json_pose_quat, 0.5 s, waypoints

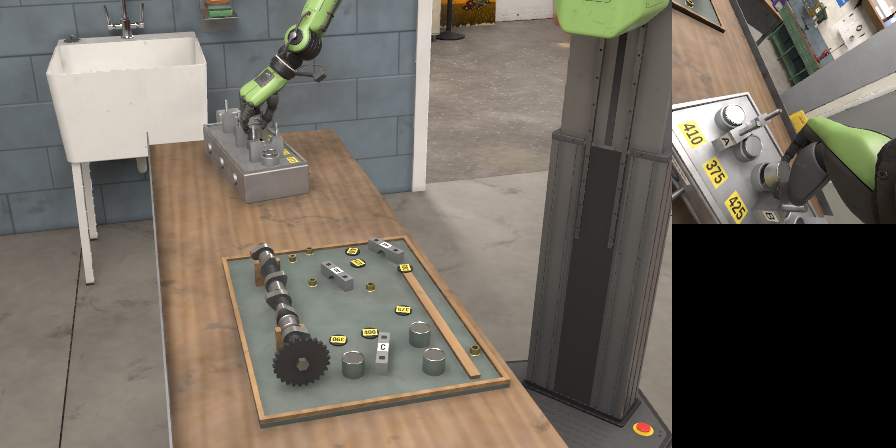R 373 -662 983, -8 -35 -93, 98 -22 0, 15, tips 14 26 124, 15 68 125, 7 45 63, -10 43 56. Base. Camera 1595 600 1562, -69 -58 -43, -64 77 -1
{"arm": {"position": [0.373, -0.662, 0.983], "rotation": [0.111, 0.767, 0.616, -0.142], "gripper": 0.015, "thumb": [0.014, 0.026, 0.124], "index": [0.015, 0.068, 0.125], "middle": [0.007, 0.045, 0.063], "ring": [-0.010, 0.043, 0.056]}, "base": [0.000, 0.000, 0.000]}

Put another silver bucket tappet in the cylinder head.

{"arm": {"position": [0.372, -0.661, 0.981], "rotation": [0.110, 0.783, 0.595, -0.141], "gripper": 0.000, "thumb": [0.015, 0.042, 0.119], "index": [0.017, 0.052, 0.121], "ring": [-0.010, 0.043, 0.055]}}
